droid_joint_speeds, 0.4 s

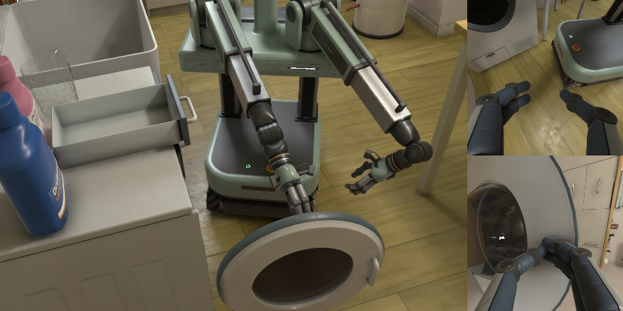R joints -25 78 180 11 -18 -12, 770 180 641, 76 42 -49, 43 23 87, 0, tips 0 -4 145, 12 4 146, -12 3 146. L joints 36 68 181 27 -102 -52, 461 339 480, -16 -66 -73, -97 23 0, 45, tips 0 32 145, 12 -31 147, -12 -31 147. Torso joints 372. Camera 1557 167 1596, -72 -15 -68, -15 99 -5

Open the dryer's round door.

[0.00, 0.03, 0.081, -0.11, -0.02, 0.12, 1.00, 0.000, -0.003, 0.000, 0.000, 0.001, 0.002, 0.000, 0.000, 0.000, 0.00, 0.00, 0.001, 0.00, 0.00, 0.00, 0.64, 0.000, 0.000, 0.000, 0.000, 0.000, 0.000, 0.000, 0.000, 0.000, 0.000]
